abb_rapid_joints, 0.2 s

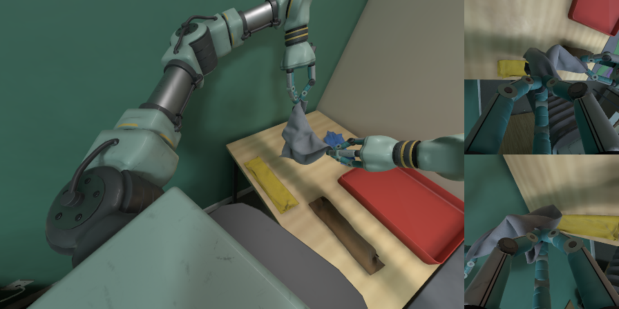R joints 108 33 -116 108 -86 28 43, 531 4 219, 24 68 -69, -89 -13 -43, 0, tips 0 -7 148, 7 2 148, -8 5 149. L joints 104 33 -87 64 -102 117 -71, 584 182 317, -8 -38 -92, 40 -86 33, 1, tips 0 8 148, 5 -4 148, -9 -5 149. Torso joints 361. Base. Camera 86 49 590, 49 41 -77, 64 -77 0
T_ROB_R: MoveAbsJ [108.0,33.2,-115.9,107.9,-85.8,28.5,43.5], vmax, fine, tool0;
T_ROB_R: g_MoveTo 0.0;
T_ROB_R: Set_thumb [0.0,-6.6,148.3];
T_ROB_R: Set_index [6.6,1.6,148.5];
T_ROB_R: Set_middle [-7.8,5.4,149.5];
T_ROB_L: MoveAbsJ [103.8,33.1,-86.5,64.3,-102.3,117.4,-70.7], vmax, fine, tool0;
T_ROB_L: g_MoveTo 0.6;
T_ROB_L: Set_thumb [0.0,8.1,147.8];
T_ROB_L: Set_index [5.3,-4.4,147.5];
T_ROB_L: Set_middle [-8.5,-5.1,148.9];
Set_torso [360.9];
Set_base [0.0,0.0,0.0];

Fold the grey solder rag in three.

T_ROB_R: MoveAbsJ [113.3,33.3,-116.7,109.1,-82.9,33.8,40.7], vmax, fine, tool0;
T_ROB_R: g_MoveTo 6.4;
T_ROB_R: Set_thumb [0.0,7.3,140.6];
T_ROB_R: Set_index [-11.5,-6.2,137.0];
T_ROB_R: Set_middle [11.6,-6.6,137.5];
T_ROB_L: MoveAbsJ [102.4,32.4,-88.2,60.7,-101.9,118.1,-76.3], vmax, fine, tool0;
T_ROB_L: g_MoveTo 3.9;
T_ROB_L: Set_thumb [0.0,-6.2,140.1];
T_ROB_L: Set_index [-9.6,6.0,136.9];
T_ROB_L: Set_middle [10.4,6.6,136.9];
